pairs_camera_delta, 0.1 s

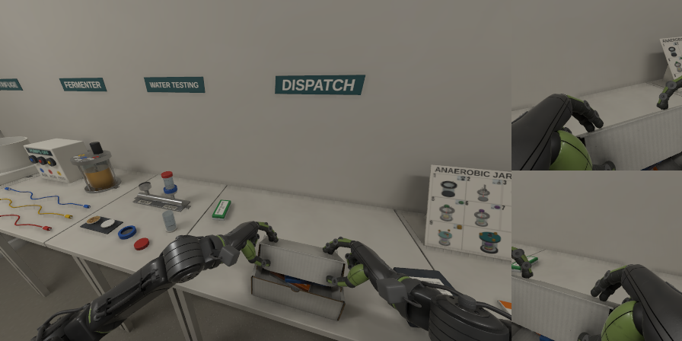R 184 231 435, -52 51 69, 22 -70 68, 51, tips 15 16 125, 23 81 126, 6 82 125, -10 41 62, -21 40 57. L 36 211 471, 67 63 40, -30 71 -63, 47, tips 16 -17 124, 23 -77 125, 7 -79 124, -10 -41 62, -21 -40 56. Base. Camera 1340, 0 -90 -44

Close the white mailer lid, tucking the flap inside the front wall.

R: position x=-2 y=+14 z=+0 rotation rx=+3.5 ry=+0.3 rz=-0.2 grip=-18 thumb thumb_x=+0 thumb_y=+5 thumb_z=-1 index index_x=+0 index_y=-3 index_z=-1 middle middle_x=+0 middle_y=-4 middle_z=-1 ring ring_x=+0 ring_y=+0 ring_z=-1 little little_x=+0 little_y=+0 little_z=-1 | L: position x=-1 y=+15 z=+0 rotation rx=+2.8 ry=+0.9 rz=-1.1 grip=-17 thumb thumb_x=-1 thumb_y=-4 thumb_z=+0 index index_x=+0 index_y=+3 index_z=+0 middle middle_x=+0 middle_y=+4 middle_z=+0 ring ring_x=+0 ring_y=+0 ring_z=+0 little little_x=+0 little_y=+0 little_z=+0 | base forward=+0 left=+0 turn_left=+0.0
